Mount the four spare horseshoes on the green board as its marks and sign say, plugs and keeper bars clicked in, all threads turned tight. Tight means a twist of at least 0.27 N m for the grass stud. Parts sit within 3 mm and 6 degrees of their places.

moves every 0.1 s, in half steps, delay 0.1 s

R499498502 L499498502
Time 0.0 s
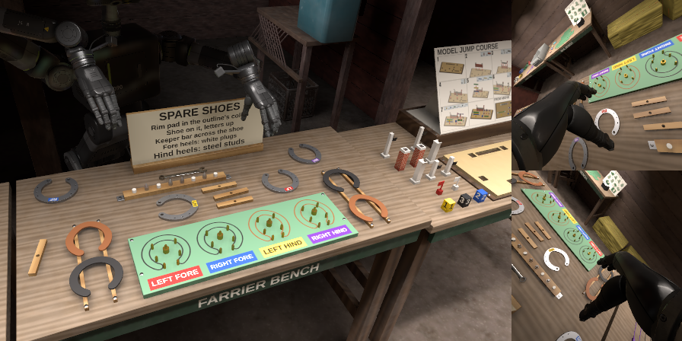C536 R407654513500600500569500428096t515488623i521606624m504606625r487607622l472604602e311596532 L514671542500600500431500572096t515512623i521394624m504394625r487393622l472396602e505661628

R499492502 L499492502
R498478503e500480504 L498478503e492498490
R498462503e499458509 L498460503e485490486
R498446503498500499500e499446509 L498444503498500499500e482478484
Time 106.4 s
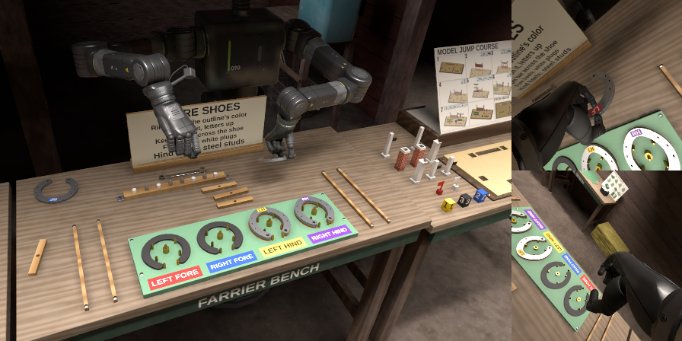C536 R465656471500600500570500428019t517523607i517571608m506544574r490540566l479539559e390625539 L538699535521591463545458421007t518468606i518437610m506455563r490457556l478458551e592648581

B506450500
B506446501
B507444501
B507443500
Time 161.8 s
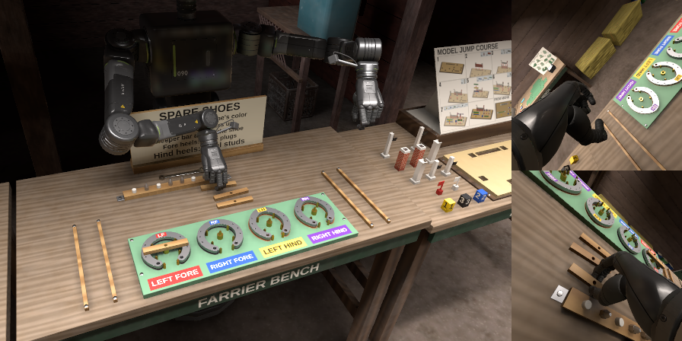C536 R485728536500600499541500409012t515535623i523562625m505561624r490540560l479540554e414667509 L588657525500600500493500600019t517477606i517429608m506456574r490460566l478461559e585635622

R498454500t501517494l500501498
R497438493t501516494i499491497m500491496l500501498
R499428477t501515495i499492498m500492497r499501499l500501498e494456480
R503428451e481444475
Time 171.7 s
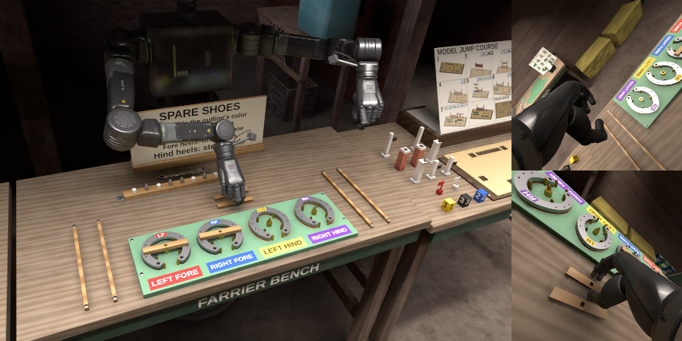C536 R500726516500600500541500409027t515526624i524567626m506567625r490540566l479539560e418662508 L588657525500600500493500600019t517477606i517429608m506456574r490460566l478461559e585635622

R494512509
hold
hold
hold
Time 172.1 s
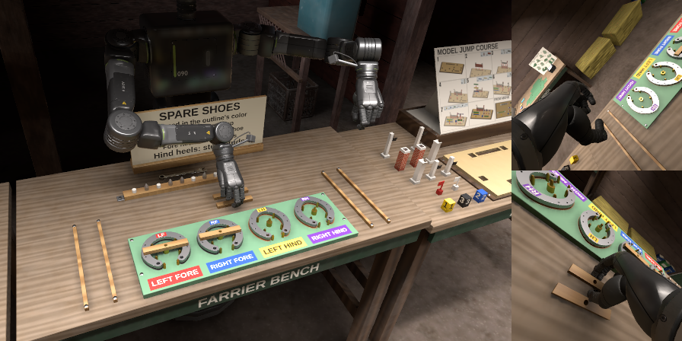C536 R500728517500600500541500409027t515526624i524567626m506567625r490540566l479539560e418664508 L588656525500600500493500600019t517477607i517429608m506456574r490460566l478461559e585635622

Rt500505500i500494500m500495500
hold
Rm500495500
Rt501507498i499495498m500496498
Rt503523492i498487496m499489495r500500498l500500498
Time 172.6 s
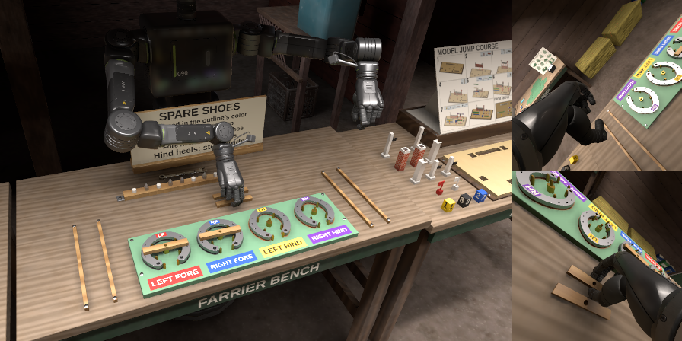C536 R500728517500600500541500409018t515530624i524563626m506563626r490540566l479539560e418664508 L588657525500600500493500600019t517477606i517429608m506456574r490460566l478461559e585635622

Rt504533485i497483493m499484492r500500497
Rt504533484i497483493m499484492l501500497
Rt504531486m499485493r500500497
R496494501t503529487i499484494m500486493r500500497l501500497e505490497
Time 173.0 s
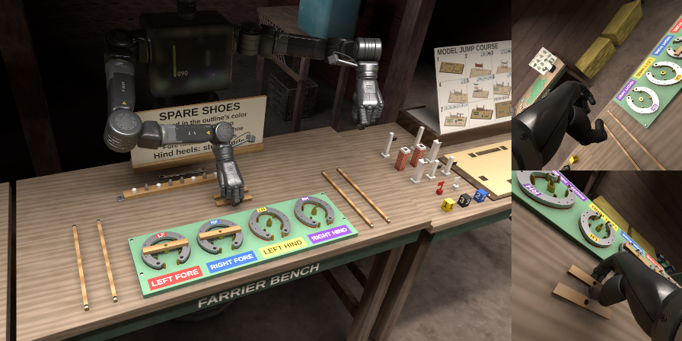C536 R500728517500600500541500409012t515534623i522561625m506560624r490540564l479539557e418664508 L588657525500600500493500600019t517477607i517429608m506456574r490460566l478461559e585635622

R496484501t503526489i499486495m500488494r500500497
R498466501t502521492i499489496m500491496r500500497l500500498
R500450500t501516494i498491497m499493497r500500497l500500498
R505434495t501513496i499493498m500494498l500500498
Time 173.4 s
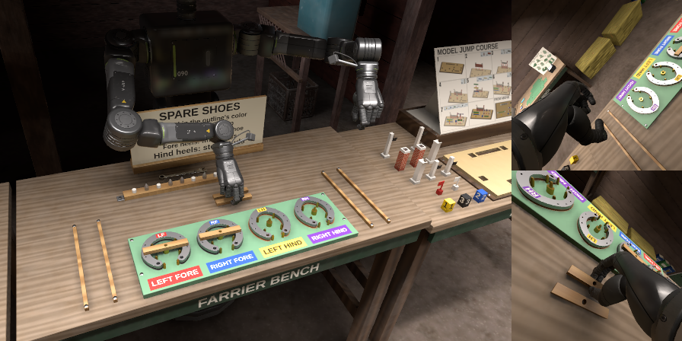C536 R499726517500600500541500409012t515533623i523561625m506561624r491540560l479539554e418662507 L588657525500600500493500600019t517477607i517429608m506456574r490460566l478461559e585635622

R512420484t501510497i499494498m500495498r499501498l500501498
R533422463e523454491
R560436436t501512497e538454496
R579458416t501515495i499492498m499493497r500502499l500501499e552462504
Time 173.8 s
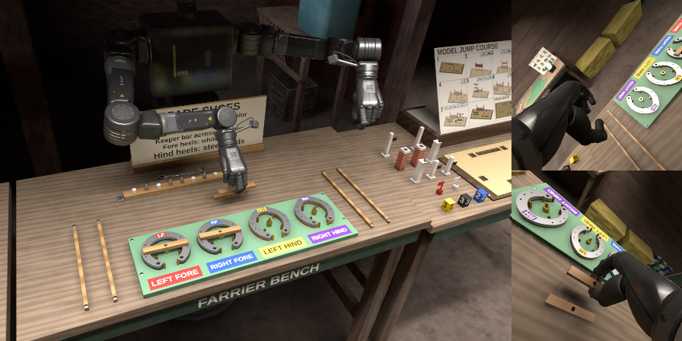C536 R503712514500600500541500409014t515532624i523561625m506561625r490540557l479540552e419655505 L588656525500600500493500600019t517477606i517429608m506456574r490460566l478461559e585635622

R588482405t502519494i499491497m499492497
R583504408t502518494l500501499
R572520422i499490497m500491497r500501499
R550532444t501516495i499491497m500492497
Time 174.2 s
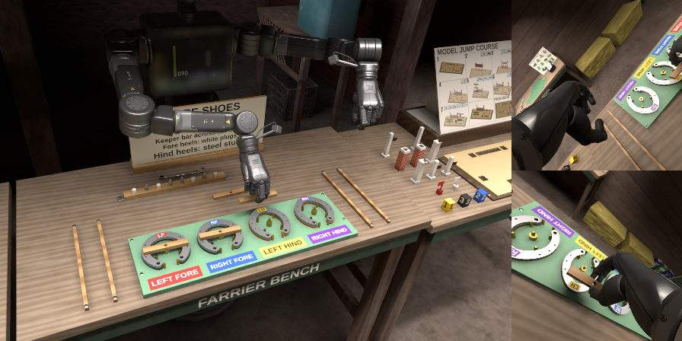C536 R520707496499600501541501409013t515533624i523561625m506561625r490542556l478541551e431650508 L588657525500600500493500600019t517477606i517429608m506456574r490460566l478461559e585635622

R528538468t501515495
R510532484t501514496i499493498m500493497
R501518496t501512496i499494498m500494497
Rt501511497m500494498
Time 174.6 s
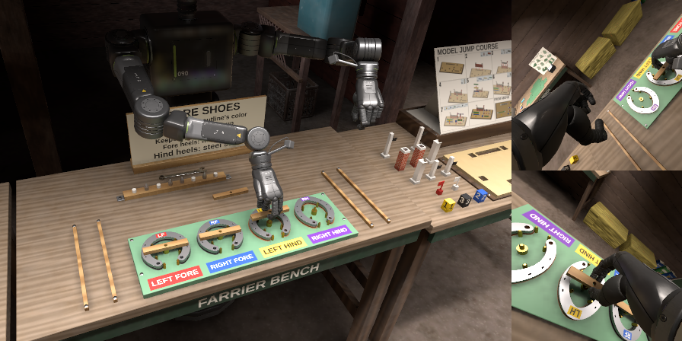C536 R527714488500600501541501409013t514532624i524560625m506561625r490542556l478542551e438653512 L588657525500600500493500600019t517477607i517429608m506456574r490460566l478461559e585635622

Rt501510497i499495498m499495498
hold
R498500501t501509497i499496499
R498504501497504503500t501511497i499495499
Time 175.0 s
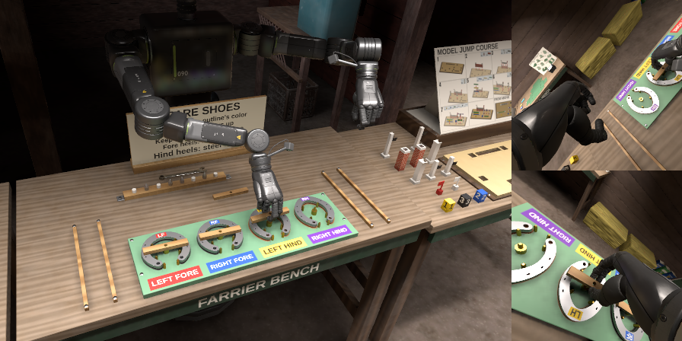C536 R528715487500600500541500409014t514532624i524560625m506561625r490542556l478542551e438654512 L588656525500600500493500600019t517477607i517429608m506456574r490460566l478461559e585635622

R498508501494508507500t502513496i499494498m500494497
R498514501t502514496i499492498
R498518501497504503500i499493498
R498516501m500494498
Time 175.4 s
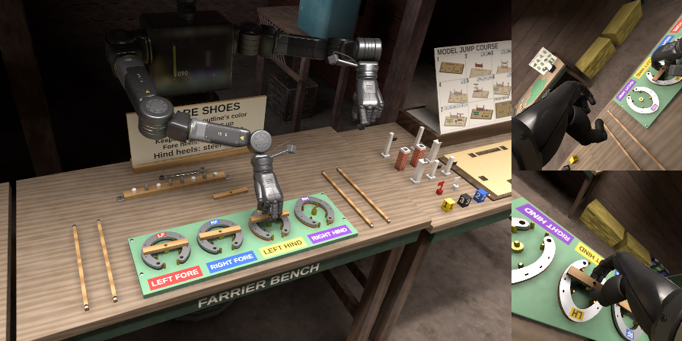C536 R528717487497600498537499407014t515532624i524560625m506561625r490542556l478542551e441654514 L588657525500600500493500600019t517477607i517429608m506456574r490460566l478461559e585635622

R496510501500500500500t501513496
R496504499
Rt501511497i499494498m500495498
Rt501510497i499495498
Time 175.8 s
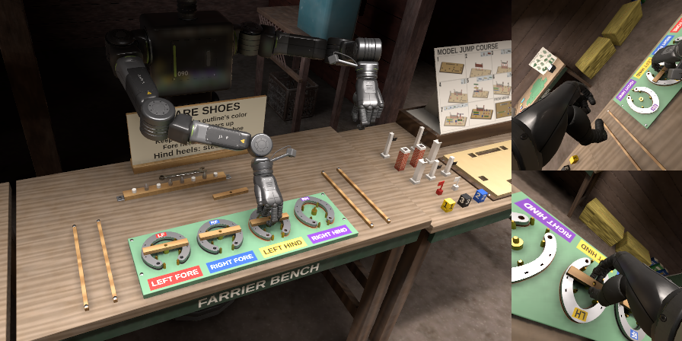C536 R528720487496600498537499407014t515532624i524560625m506561625r490542556l478542551e441656514 L588657525500600500493500600019t517477607i517429608m506456574r490460566l478461559e585635622

Rt501509497
Rt501508498m499496499
Rt500504499i500498499m500498499
R498498501t500501500i500500501m501500500
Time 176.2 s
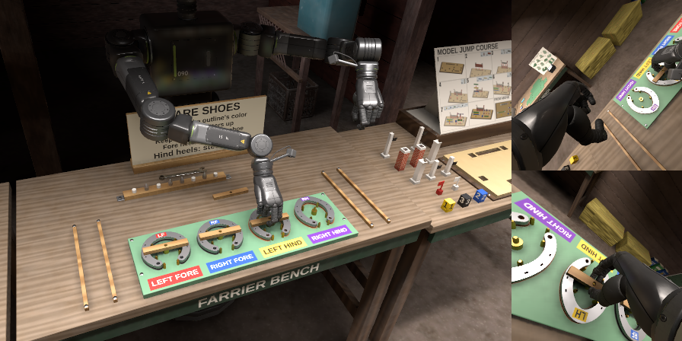C536 R528720487496600498537499407014t515532624i524560625m507561625r490542556l478542551e441656514 L588657525500600500493500600019t517477606i517429608m506456574r490460566l478461559e585635622

Rt500499500i500501500m500501500
R498494501t500499500i500502500m500502500
R498486501t500498500i500502500m500502500
R498478501t500498500i500503500m500503500
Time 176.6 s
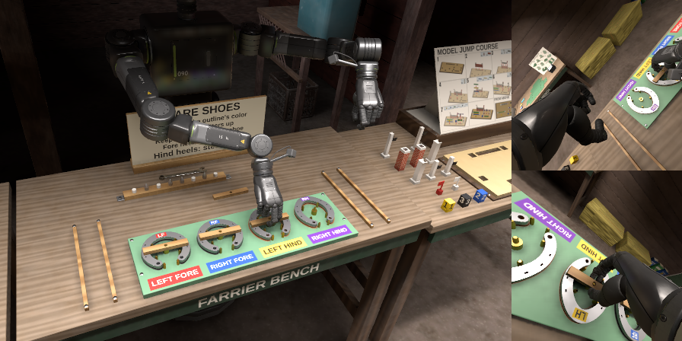C536 R528720487496600498537499407017t515530624i524562625m507563625r490542556l478542551e441656514 L588657525500600500493500600019t517477606i517429608m506456574r490460566l478461559e585635622

R498478501t500498500i500504500m500503500r500499502l500499501
Rr500499504l500499504
R498494501t501499500l500499503
Rm499501500r500499506l501499505
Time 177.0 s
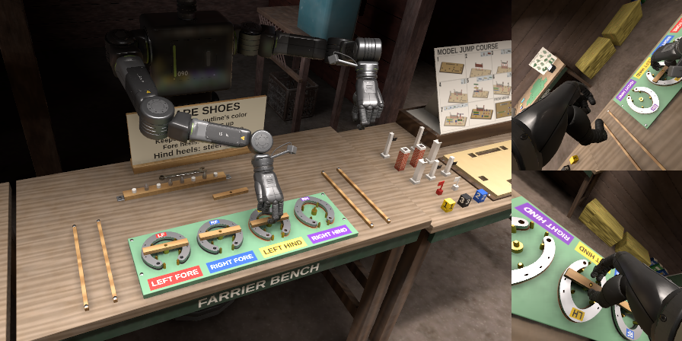C536 R528716487496600498537499407023t514528624i524566625m507566625r490542558l478541552e441655514 L588657525500600500493500600019t517477606i517429608m506456574r490460566l478461559e585635622

Rl500500503
Rt500503500i500497500m500497500r500499505l501499505
R496498501503500497500t500504500i500495500m500495500
R496496501504500493500t500504500i500495500m500495500
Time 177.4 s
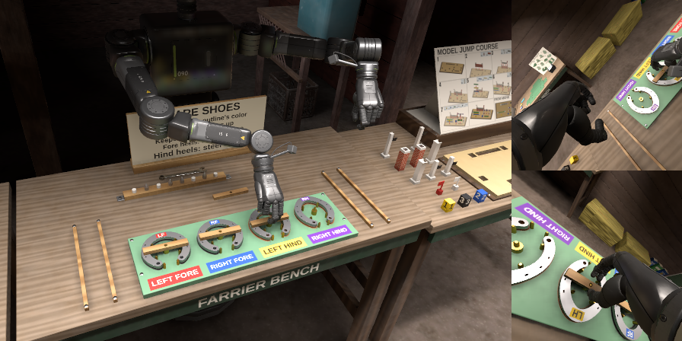C536 R528716487496600498537499407023t515528624i524566625m506566625r490540564l478540557e441655514 L588657525500600500493500600019t517477607i517429608m506456574r490460566l478461559e585635622

Rt500504500i500494500m500495500
R498498501503500497500t500503500i500494500m500495500
Rt500503500i500494500m500495500
R496498501500500500500t500504500i500494500m500494500
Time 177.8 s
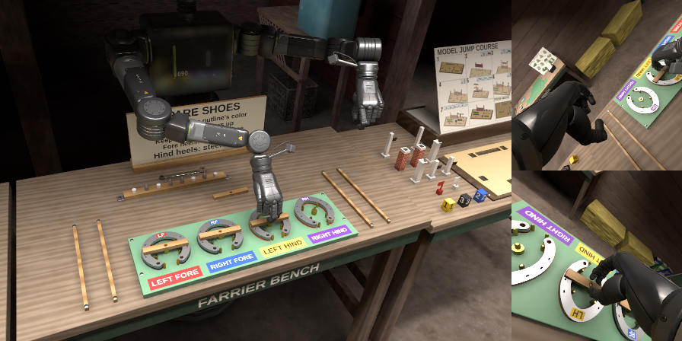C536 R528716487500600500537500407011t515533624i524559626m506559626r490540566l479539560e439655513 L588657525500600500493500600019t517477607i517429608m506456574r490460566l478461559e585635622

R498500501i500494500m500494500
R496502501t499504500m500494499
R496512501t499504500i499497499
R495522503t500504500m500498500
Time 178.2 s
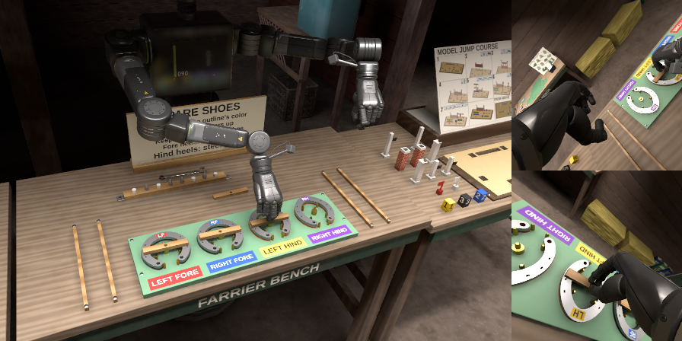C536 R528717487500600500537500407000t515537624i524552626m506552625r490540566l479539560e439655513 L588657525500600500493500600019t517477606i517429608m506456574r490460566l478461559e585635622

R493530504t500504500
R490538506t501505498i499497499m500498499
R490544506t501507498i499496499m500497499r500500499l500500498
R488548506r500501498
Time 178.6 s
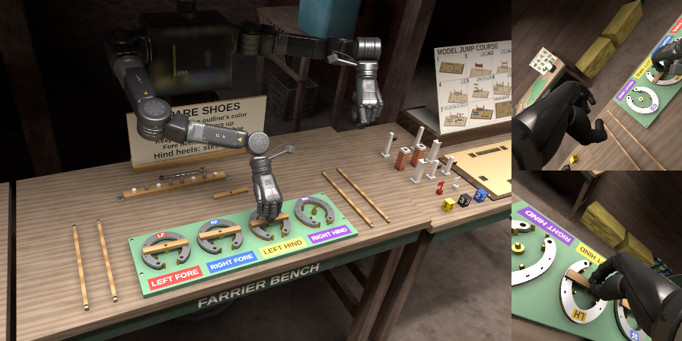C536 R528717487501600498537498407000t515540625i524551625m506550625r490540566l479539560e439656514 L588656526500600499493500600019t517477606i517429608m506456574r490460566l478461559e585635622

Rt501507498
R489546504r500500498l500501499
R491530504
R493514503
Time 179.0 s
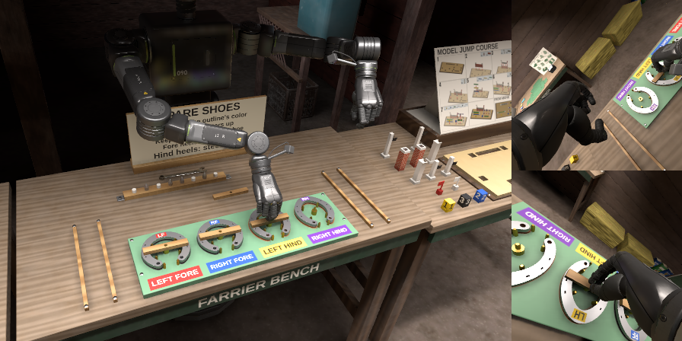C536 R528717487502600498537497407000t514540624i523550625m507549625r490541564l479539558e439657514 L588656526500600499493501600019t517477606i517429608m506456574r490460566l478461559e585635622

R493510503
Rl500500499
hold
hold
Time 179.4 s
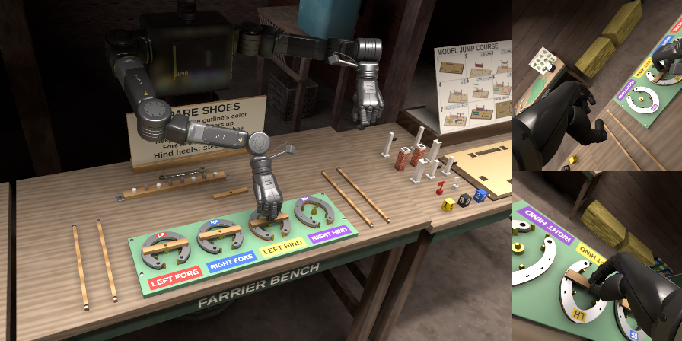C536 R528717487500600499537499407000t515540624i523550625m507549625r490540563l479540557e439656513 L588657525499600500493500600019t517477607i517429608m506456574r490460566l478461559e585636622

hold
R493504503t501504498i499498499m499500499 Lt500499500i500501500
R495494503t500497499i500506500m500507500r500500501l500500501 Lt501493498i501507498m500500499r500500499l501500499
R496476501t500489500i501511500m500515500r500500502l500500502 Lt500498500i500502500m500500501r499500500l501500500
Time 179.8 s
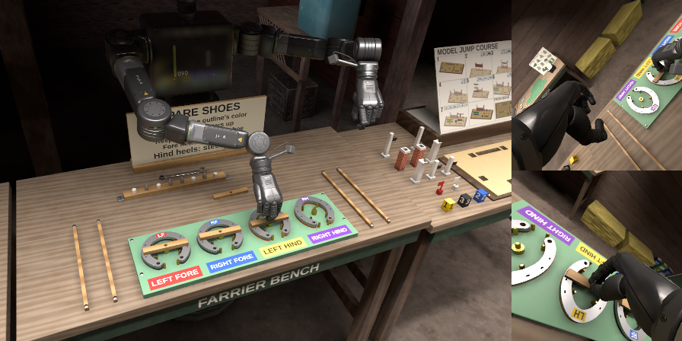C536 R528717487500600499537499407000t515541624i523551625m506550625r490540563l478540556e439656513 L588657525500600500493500600018t517476606i517430608m506456574r490460566l478461559e585635622

R496454501t500486501i501515501m500516501e500472492 Lt501494498i501505498m500500499r500500499
R492426498500498500500i500512500r500500502e491458484 Lt501488496i502511495m500500497r500500497l500500498
R482406496500496500500l500500501e483450477 L493498503t500501500i500501500m500500501r500500501l500500501
R461386489500492500500l501499501e458446468 L479508501t500505502i499495503m500500502r500500501
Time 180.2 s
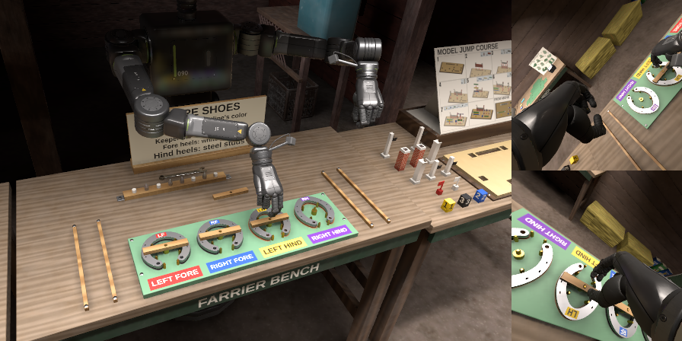C536 R527707487500600500538500407024t515528624i524566626m506567626r491540565l478540558e438652511 L588657525500600500493500600003t518466604i519440604m506456572r490460564l479461558e585635622

R435380481500490500500e431444461 L459516501t499508503r500500502
R406392470500488500500e405450459 L430530500
R388410462502488500500e389456464 L407540501
R375430456502486500500e373470472 L385554502
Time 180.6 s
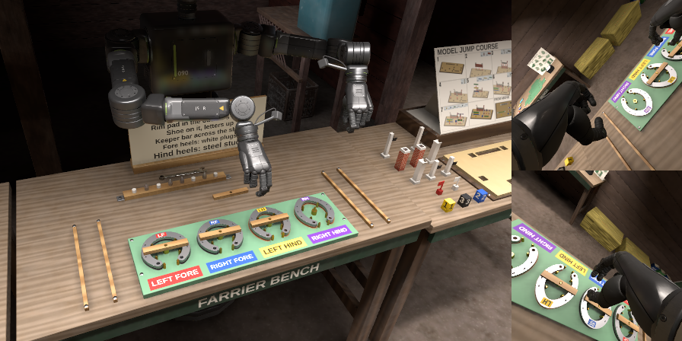C536 R513685483500600499544499410026t515526624i524567625m506567626r491540566l479539559e425641504 L579661525500600500493500600014t517474606i517433608m506456574r490460566l479461560e585636623

R368446457502486500500e366476483 L372562503
R364454456500486500500 L364564503e497518477
R363456454500484500500 L364566503500506500500
R363456454500484500500 L378556502500532500500
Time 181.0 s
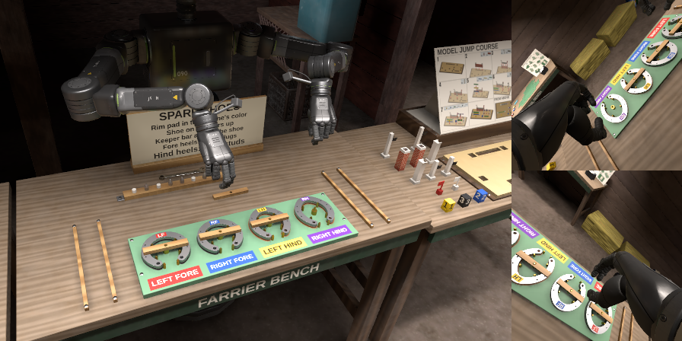C536 R487675473500600499553499415026t515526624i524567625m506567626r491540566l479539559e398636500 L554674525500600500493500600014t517474606i517433608m506456574r490460566l479461560e585640621

R363458454502484500500 L393552502502562500500
R366458457501486502500 L413542502500580500500
R367458455500486502500e399484538 L426536501500586500500
R367458455500486500500e401484545 L434532501500588502500
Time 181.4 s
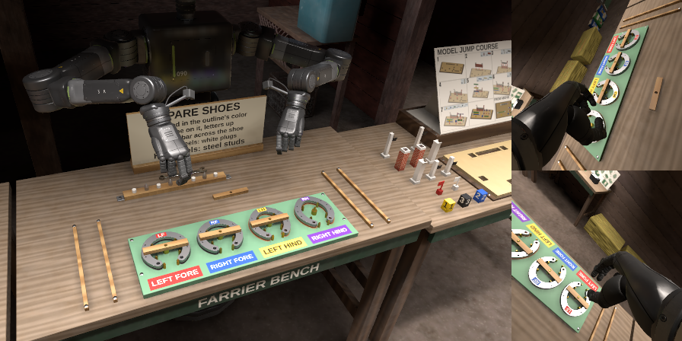C536 R460666464500600500562500421026t515526624i524567625m506567626r491540566l479539559e373634505 L533684526501600500535500594014t517474606i517433608m506456574r490460566l479461560e583645615

R366460457500488500500 L438530502500588502500
R374462458500490500500 L440528502500590502500
R389466464500492500500 L442528501498590500500
R412476471500494500500 L444532501498590500500e468522427
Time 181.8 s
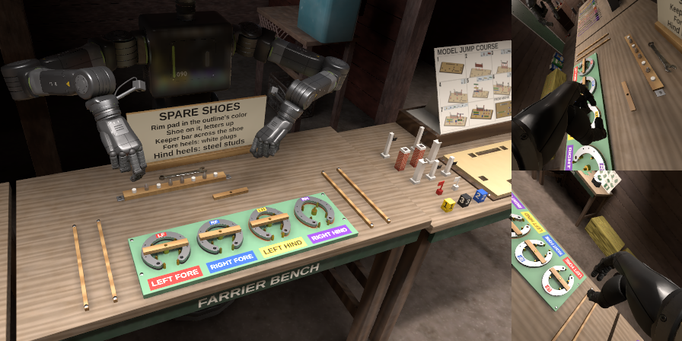C536 R434659455500600500568500426026t515526624i524567625m506567626r491540566l479539559e356631514 L521690526500600500582500557014t517474606i517433608m506456574r490460566l479461560e580650606

R435484479500496502500 L446534504500588500500e460522423
R465490490 L450536503500588500500e453522419
L450540503500588500500e447522418
L452544503500590500500e441520418
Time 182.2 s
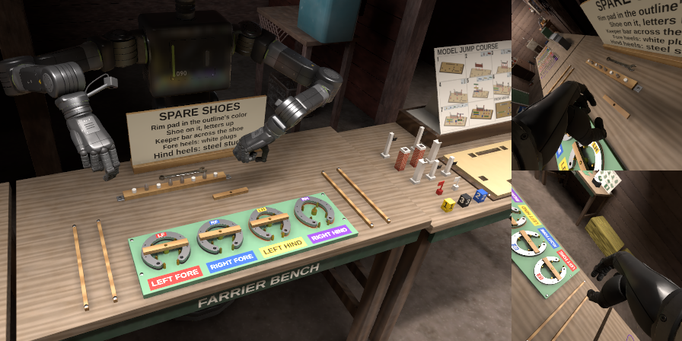C536 R423656451500600500569500428026t515526624i524567625m506567626r491540566l479539559e350631518 L510698526500600500600500498014t517474606i517433608m506456574r490460566l479461560e573655590

L454548504498588500500e434518421
L458556503498588500500e429518426
L462562504500584500500e425520433
L470564503500576500500e429520444
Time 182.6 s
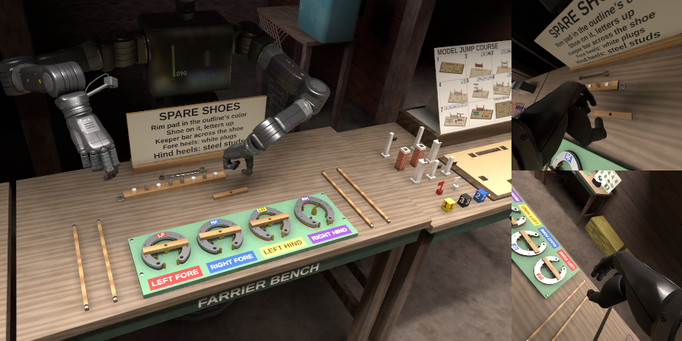C536 R423656451500600500569500428026t515526624i524567625m506567626r491540566l479539559e350631518 L500709526500600500581500441014t517474606i517433608m506456574r490460566l479461560e560659575

L479562503500564500500e438518457
L489554502498550500500e453514471
R503496505500498500500 L495542503498534500500e465514482
L500524502498518501500e481506492
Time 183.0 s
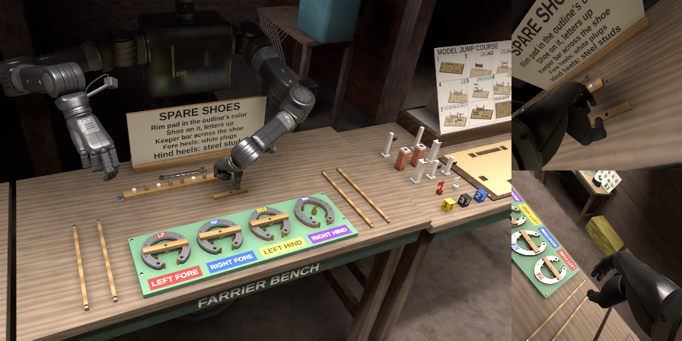C536 R423656451500600500569500428026t515526624i524567625m506567626r491540566l479539559e350631518 L496721526500600500550500413014t517474606i517433608m506456574r490460566l479461560e548662566

L501510502500506500500
L501500502500500500500
hold
R500498502
L499502504
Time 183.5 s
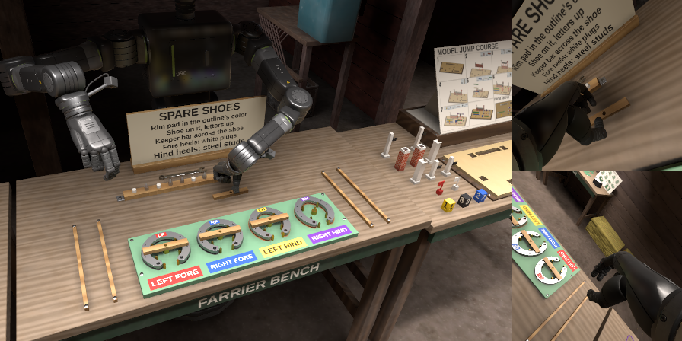C536 R423656451500600500570500429026t515526624i524567625m506567626r491540566l479539559e350630518 L496723526500600500546500411014t517474606i517433608m506456574r490460566l479461560e545663565

L499512506500502500500
L499522506500504500500
L499528506500504500500
L501530506
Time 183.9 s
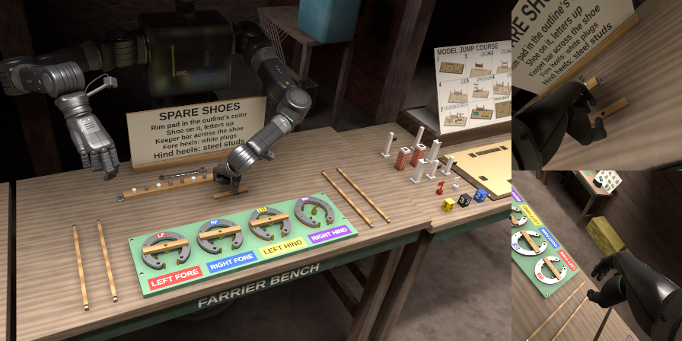C536 R423656451500600500570500428026t515526624i524567625m506567626r491540566l479539559e350631518 L496725526500600500544500410014t517474606i517433608m506456574r490460566l479461560e545664565

L501528506498502500500
L501524504
L500516502
L500510502
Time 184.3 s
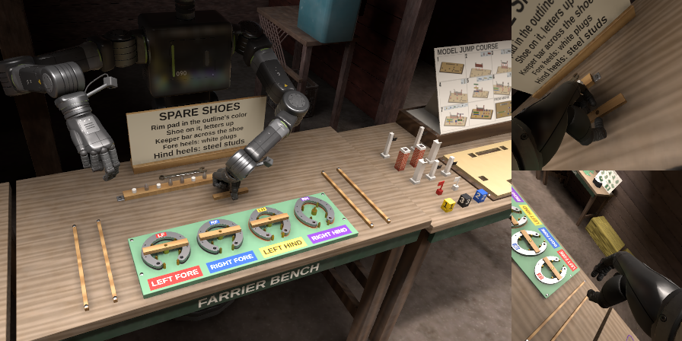C536 R423656451500600500570500428026t515526624i524567625m506567626r491540566l479539559e350631518 L496731527500600500543500410014t517474606i517433608m506456574r490460566l479461560e543667565

L500502502
hold
L501498502
hold
Lt500497500i500503500
L501498502t501495500i501505500
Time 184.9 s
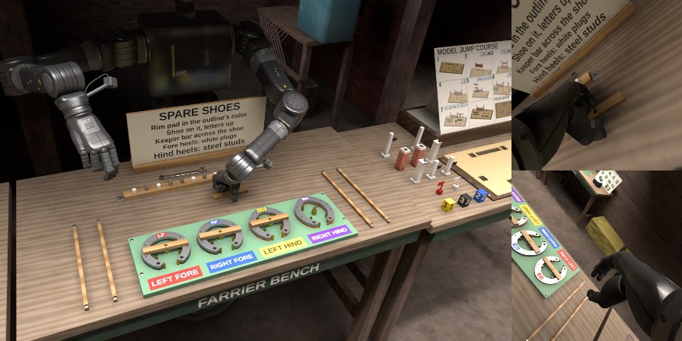C536 R423656451500600500570500428026t515526624i524567625m506567626r491540566l479539559e350631518 L496733527500600500543500410014t517474606i517433608m506456574r490460566l479461560e543668565

Li501505500
Li500504500
Lt500498500i500502500
Lt500501500
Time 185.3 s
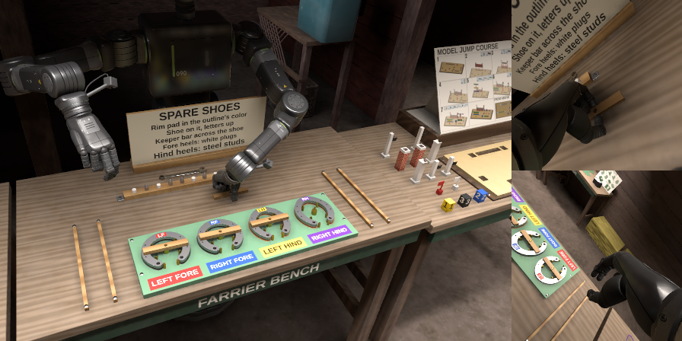C536 R423656451500600500570500428026t515526624i524567625m506567626r491540566l479539559e350631518 L496733527500600500543500410007t518469607i518438608m506456574r490460566l479461560e543668565

Lt501494496i502509495m500500498r500500498l500500498
Lt501485492i503517490m500500497r500500497
Lt501483491i503517490m500500497r500500497l501500497
Lt501486493i501514492m500500497r500500497
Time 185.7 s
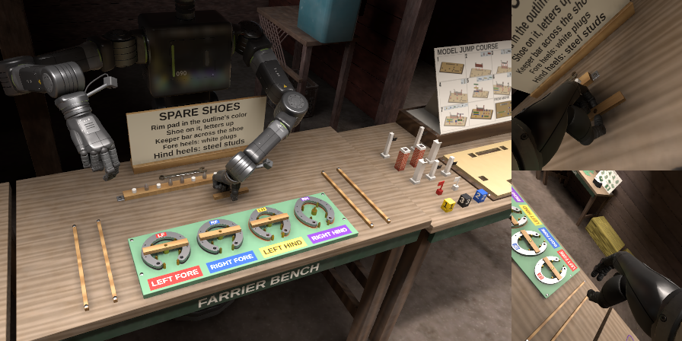C536 R423656451500600500570500428026t515526624i524567625m506567626r491540566l479539559e350631518 L496733527500600500543500410006t518469606i520440607m506456572r490460565l479461558e543668565

L501496502t501488494i500513493m500500497r500500497l501499497
L501486502t501491496i501510495m500500497r500500497
L501474502t501494497i501508496m500500497r500500497l500500498
L501456502500496500500t501496498i499506497m500500497r500500497l500500498
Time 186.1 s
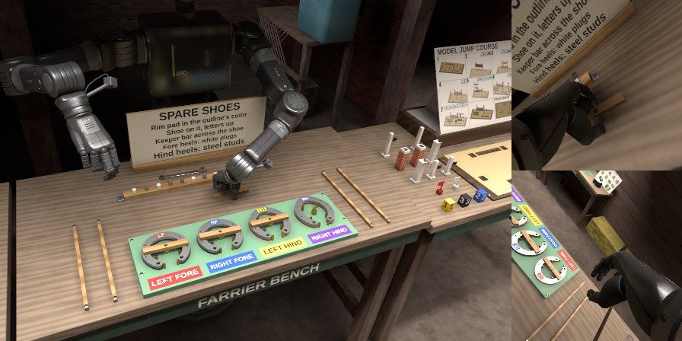C536 R423656451500600500570500428026t515526624i524567625m506567626r491540566l479539559e350631518 L496732527500600500543500410005t518468606i520440608m506456569r490460561l479460555e543667565

L501444502500490500500t500498499i499505498m500500497l500500498
L508434500500476502500i500504498r500499498l500499498e531474507
L519430498500460502500t499499499r500498500l500499500e543474516
L537430490500442500500t500500499i501503499m500500502l500500501e557472530
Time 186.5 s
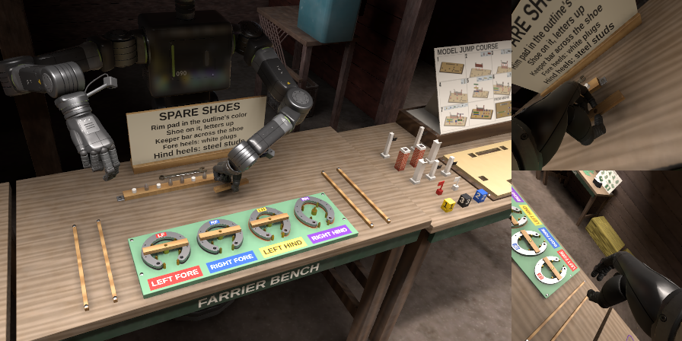C536 R423656451500600500570500428026t515526624i524567625m506567626r491540566l479539559e350631518 L496722527500600500550500413005t518468607i518439608m506456565r490460558l479460553e547664566

L550438487502432500500m500500503r499499503l500501502
L561452483502426500500i500502499m500500504l500501503
L564464482500424502500m500500503r500501503
L566476482500424500500t499500500m500500503r500501503l501500502
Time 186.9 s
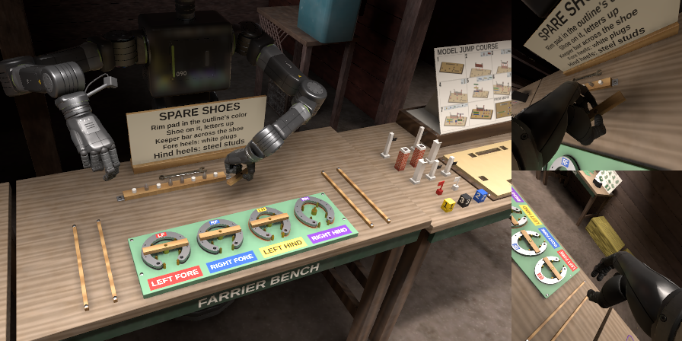C536 R423656451500600500570500428026t515526624i524567625m506567626r491540566l479539559e350631518 L505710524500600500582500443006t518469606i518439608m506456568r490458560l478460555e559659574

L564484482500424500500
L564490482500424500500e545492562
L561494483498424500500t500499499e541490561
L561496483498422500500t500498499i500503499r500500499e537490560
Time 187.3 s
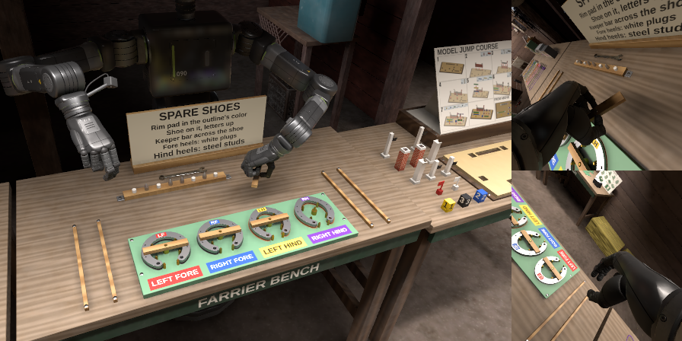C536 R423656451500600500570500428026t515526624i524567625m506567626r491540566l479539559e350631518 L518707520500600500600500493006t518469607i518439608m506456571r490459563l479460557e569658586

L555498486500424500500m500500499l500500499
L553498486500424500500i501504498r500500498
L551498485500424500500i501503498
L555498486498422500500
